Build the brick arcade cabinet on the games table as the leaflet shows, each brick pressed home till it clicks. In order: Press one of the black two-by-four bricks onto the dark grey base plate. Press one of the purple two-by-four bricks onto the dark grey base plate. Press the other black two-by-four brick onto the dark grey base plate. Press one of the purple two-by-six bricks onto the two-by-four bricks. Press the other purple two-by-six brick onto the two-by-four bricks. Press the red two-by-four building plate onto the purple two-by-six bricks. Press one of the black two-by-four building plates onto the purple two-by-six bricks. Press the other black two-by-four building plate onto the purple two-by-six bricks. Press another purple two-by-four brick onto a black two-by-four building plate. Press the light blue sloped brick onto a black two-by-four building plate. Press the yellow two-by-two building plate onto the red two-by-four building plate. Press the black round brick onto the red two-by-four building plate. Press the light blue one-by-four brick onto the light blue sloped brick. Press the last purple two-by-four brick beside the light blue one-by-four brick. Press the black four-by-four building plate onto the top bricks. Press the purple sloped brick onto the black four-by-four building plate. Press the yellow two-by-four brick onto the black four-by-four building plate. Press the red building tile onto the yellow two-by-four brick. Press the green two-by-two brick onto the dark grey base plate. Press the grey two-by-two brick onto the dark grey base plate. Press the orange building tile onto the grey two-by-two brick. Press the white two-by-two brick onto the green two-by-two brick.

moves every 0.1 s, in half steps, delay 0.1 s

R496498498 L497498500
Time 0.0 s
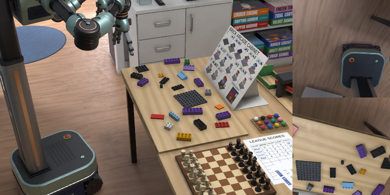C533 R469697674500600500446500584126t500425646i512574647m488574647e440649600 L428725825500600500554500416126t500575645i512426647m488426647e365693785

R496492498 L497494500
R497482500e500490503 L497484500e501484502
R497474500e498486504 L498476501e501474502
R496478498e497486502 L498478501e500476500
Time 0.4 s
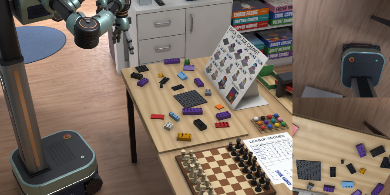C533 R469694674500600500446500584126t500425646i512574647m488574647e440646600 L428722825500600500554500416126t500575645i512426647m488426647e365690785

hold
hold
L497500500
hold
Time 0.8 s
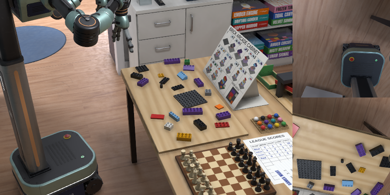C533 R469694674500600500446500584126t500425646i512574647m488574647e440645600 L428721825500600500554500416126t500575645i512426647m488426647e365689785

hold
L499500496500490500500t500493500i500507500m500507500
L501506492500478500500t500488500i500512500m500512500
L503518488500470500500t500489500i500512500m500512500
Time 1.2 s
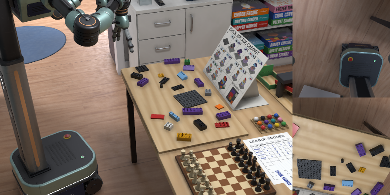C533 R469693674500600500446500584126t500425646i512574647m488574647e440644600 L429721824500600500561500420118t500569646i512433647m488433647e366689784

L504528486500466500500t500491500i500511500m500511500
L503542485499464498500t500493500i500511500m500511500
L502554483500462497500t500494500i500511500m500511500
L500560484502468499500t500494500i500511500m500511500
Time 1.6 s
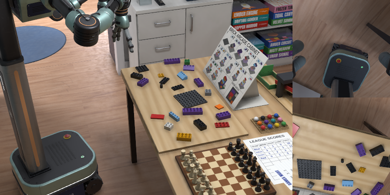C533 R469693674500600500446500584126t500425646i512574647m488574647e440644600 L430730821500600500579500438094t500558646i512447647m488447647e364690780

L500556487500474500500t500494500i500504500m500504500
L499534493500484500500t500493500i500504500m500504500
L498512497t500492500i500504500m500504500
Lt500501500i500503500m500503500
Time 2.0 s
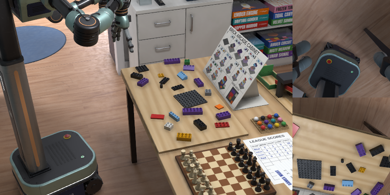C533 R469693674500600500446500584126t500425646i512574647m488574647e440644600 L430738819500600500586500449080t500550646i512453647m488453647e363692778

Lt500492500i500509500m500509500
Lt500497500i500501500m500501500
hold
Lt500499500
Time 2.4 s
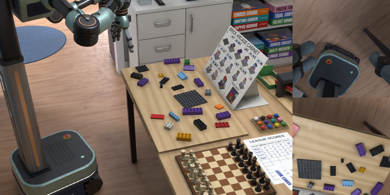C533 R469693674500600500446500584126t500425646i512574647m488574647e440644600 L430738819500600500586500449073t500546646i512456647m488456647e363692778

L496496501
hold
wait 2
B500499499
B501494497
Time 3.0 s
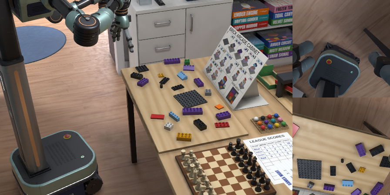C533 R469693674500600500446500584126t500425646i512574647m488574647e440644600 L430738819500600500586500449072t500545646i512456647m488456647e363692778

B503487494
B504479490
B505473487
B506466484
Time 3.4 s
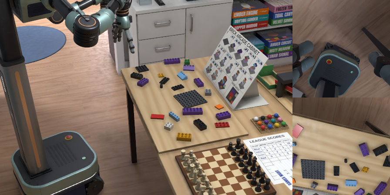C533 R472693667500600500447500585126t500425646i512574647m488574647e443645592 L436738814500600500585500447072t500545646i512456647m488456647e371692772

B507460480
B508454477
B509449475
B509444473
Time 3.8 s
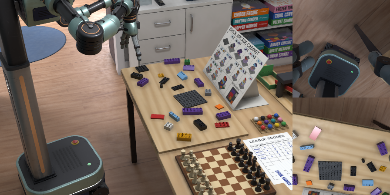C533 R482693646500600500453500588126t500425646i512574647m488574647e448644572 L455738795500600500582500442072t500545646i512456647m488456647e388692756

L500498497 B509441470
B510435468
B511433467
B512429465
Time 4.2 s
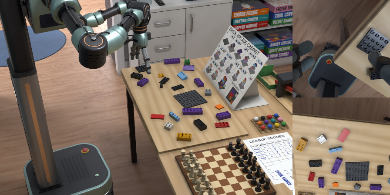C533 R494693615500600500461500592126t500425646i512574647m488574647e454644543 L480738765500600500576500435072t500545646i512456647m488456647e410692731

B512428464
B512426464
B511425463
B511427464
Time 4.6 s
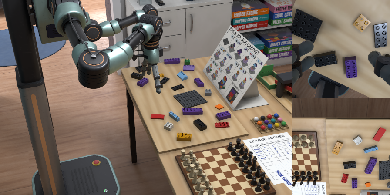C533 R505694576500600500471500596126t500425646i512574647m488574647e457644509 L507738727500600500569500427072t500545646i512456647m488456647e434692701

B512426463
B512427464
B511431466
B511431466
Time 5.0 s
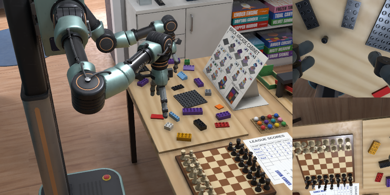C533 R510694536500600500481500598126t500425646i512574647m488574647e456644474 L529738686500600500561500421072t500545646i512456647m488456647e453692668

B510437469
B510440470
B509445472
B509450475
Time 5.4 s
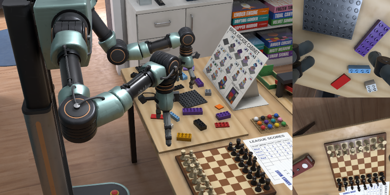C533 R512693501500600500490500600126t500425646i512574647m488574647e453644446 L544738649500600500553500415072t500545646i512456647m488456647e467692639

B508456478
R497496505 B507460480
B505466484
B505474487
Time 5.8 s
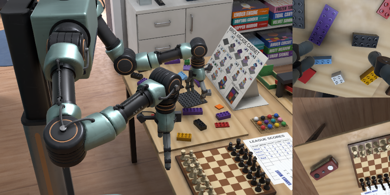C533 R512694477500600500496500600126t500425646i512574647m488574647e449645428 L553738623500600500548500412072t500545646i512456647m488456647e475692619

B504480490
B503487493
hold
hold
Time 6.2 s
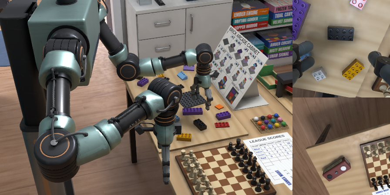C533 R511694467500600500499500600126t500425646i512574647m488574647e448645421 L556738611500600500545500411072t500545646i512456647m488456647e478692612

hold
hold
hold
hold
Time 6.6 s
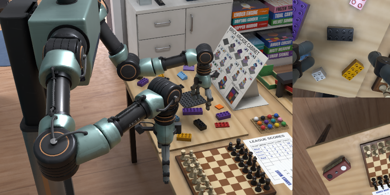C533 R511693468500600500499500600126t500425646i512574647m488574647e448645421 L556738612500600500545500411072t500545646i512456647m488456647e477692612

L496512498
L495526497
L492542496
L492550493
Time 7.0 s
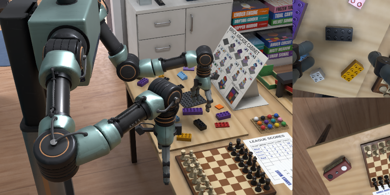C533 R511694468500600500499500600126t500425646i512574647m488574647e448645421 L556741611500600500545500411073t500545646i512456647m488456647e476692612

L491548492
L492536493
L496520498
hold
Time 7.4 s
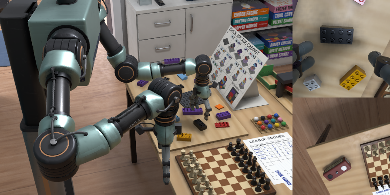C533 R511694468500600500499500600126t500425646i512574647m488574647e448645421 L555751609500600500545500411072t500545646i512456647m488456647e475693611

hold
hold
L500528513
L503556523
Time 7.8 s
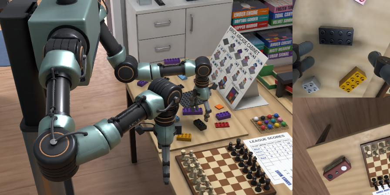C533 R511693468500600500499500600126t500425646i512574647m488574647e448645421 L555753610500600500545500411073t500545646i512456647m488456647e475693612

L501562520500502500500
L501548507
L497536502
L497526502
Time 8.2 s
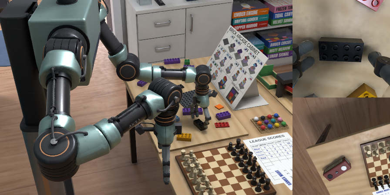C533 R511693468500600500499500600126t500425646i512574647m488574647e448645421 L555764613500600500545500410073t500545646i512456647m488456647e477692614

L498512501
hold
L498498501
hold
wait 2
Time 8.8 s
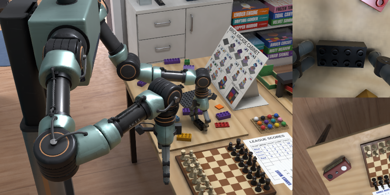C533 R511694468500600500499500600126t500425646i512574647m488574647e448645421 L555766613500600500545500410072t500545646i512456647m488456647e477692614

Lt500496500i500505500m500505500
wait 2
Lt500496500i500505500m500505500
Lt500495500i500505500m500505500
Li500505500m500505500
Lt500499499i500501499m500501499
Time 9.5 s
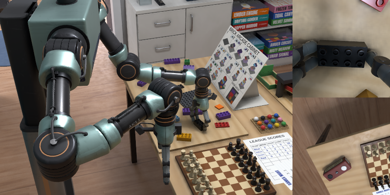C533 R511694468500600500499500600126t500425646i512574647m488574647e448645421 L555766613500600500545500410061t500540646i512462647m488462647e477692614

Lt500489498i500507499m500507499
Lt500479495i500515497m500514497
Lt500473493i500520496m500520496
L498490501
L498478504t500474494i500522496m500522496
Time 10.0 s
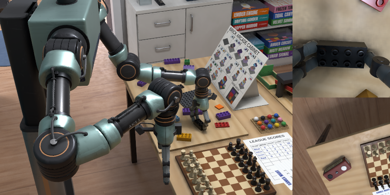C533 R511694468500600500499500600126t500425646i512574647m488574647e448645421 L555766613500600500545500411058t500538645i512463646m488463646e477692614

L497464515
L493456533
L491458559
L488470584500502500500
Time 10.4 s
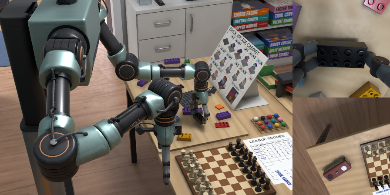C533 R511694468500600500499500600126t500425646i512574647m488574647e448645421 L554758619500600500545500411057t500538645i512463646m488463646e475693618

L485484599
L485492609498502501500
L485496609498504501500
L485498609
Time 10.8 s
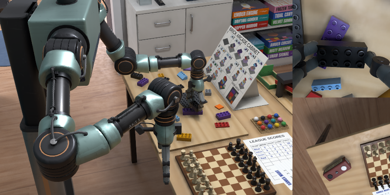C533 R511693468500600500499500600126t500425646i512574647m488574647e448645421 L552756641500600500543500410057t500538645i512463646m488463646e472692634

L485500607500502500500
L485500607
L486502601502502499500
L487508592
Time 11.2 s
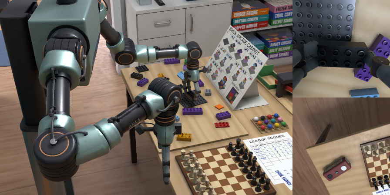C533 R511693468500600500499500600126t500425646i512574647m488574647e448645421 L549756663500600500541500409057t500538645i512463646m488463646e471688647

L489516570500502500500
L492522545
L495520522
hold
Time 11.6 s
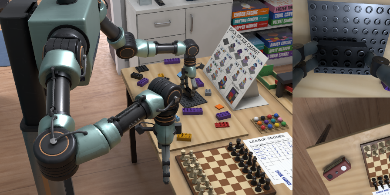C533 R511693468500600500499500600126t500425646i512574647m488574647e448645421 L547760673499600500541500409057t500538645i512463646m488463646e473685652

hold
L498498501
hold
hold
L499504498500502497500
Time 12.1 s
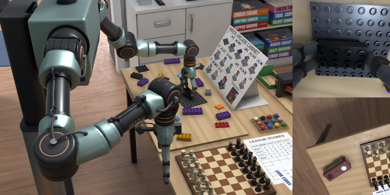C533 R511693468500600500499500600126t500425646i512574647m488574647e448645421 L547761674500600500541500409057t500538645i512463646m488463646e473685652

L499510498
L497512500502500499500
L498508501
L499508498
